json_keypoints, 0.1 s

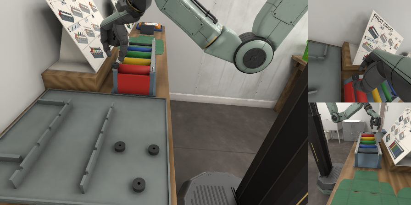R 606 -134 1027, 0 0 -100, 80 -60 0, 24, tips 19 26 148, 20 86 150, 8 52 89, -13 48 79. Base. Camera 485 516 1268, -4 -83 -55, -100 0 8
{"arm": {"points": [605.2, -134.6, 1147.5, 588.1, -121.2, 1027.5, 622.9, -147.4, 1027.5], "thumb": [19.5, 26.3, 148.5], "index": [19.8, 85.7, 149.5], "middle": [8.4, 52.2, 89.0], "ring": [-13.4, 48.0, 79.2]}, "base": [0.0, 0.0, 0.000]}

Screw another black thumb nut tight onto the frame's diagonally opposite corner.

{"arm": {"points": [596.4, -89.6, 1152.4, 577.0, -79.4, 1032.4, 616.4, -98.9, 1032.4], "thumb": [19.8, 25.9, 148.4], "index": [19.8, 85.8, 149.5], "middle": [8.4, 52.5, 89.1], "ring": [-13.5, 48.0, 79.3]}}
